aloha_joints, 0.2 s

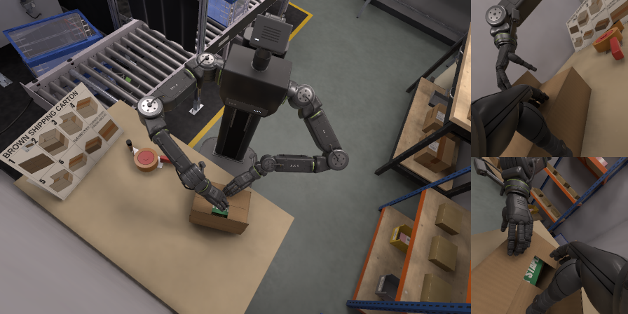R joints 85 31 -92 86 107 -53 -37, 537 -21 953, 1 -1 -100, 10 100 0, 81, tips 13 -12 103, 18 89 104, 4 93 105, -10 90 102, -23 86 86. L joints 55 52 -90 128 7 -40 61, 429 46 874, 26 -25 -93, -67 65 -36, 81, tips 13 11 103, 17 -90 104, 3 -93 104, -11 -90 102, -23 -88 86. Torso joints 722. Base. Camera 898 -33 1972, -50 4 -87, -23 96 18
[0.960, 0.913, -1.568, 2.232, 0.128, -0.695, 1.060, 1.00, 0.013, 0.011, 0.103, 0.017, -0.090, 0.104, 0.003, -0.093, 0.104, -0.011, -0.090, 0.102, -0.023, -0.088, 0.086, 1.487, 0.532, -1.609, 1.495, 1.863, -0.933, -0.641, 1.00, 0.013, -0.012, 0.103, 0.018, 0.089, 0.104, 0.004, 0.093, 0.105, -0.010, 0.090, 0.102, -0.023, 0.086, 0.086, 0.722, 0.000, 0.000, 0.000]

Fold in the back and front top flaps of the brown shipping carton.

[0.973, 0.902, -1.579, 2.220, 0.158, -0.704, 1.050, 1.00, 0.013, 0.011, 0.103, 0.017, -0.089, 0.104, 0.003, -0.087, 0.106, -0.011, -0.091, 0.102, -0.023, -0.088, 0.086, 1.596, 0.598, -1.643, 1.570, 1.809, -0.896, -0.365, 1.00, 0.013, -0.011, 0.103, 0.018, 0.090, 0.105, 0.004, 0.090, 0.105, -0.011, 0.091, 0.102, -0.023, 0.086, 0.086, 0.721, 0.000, 0.000, 0.000]
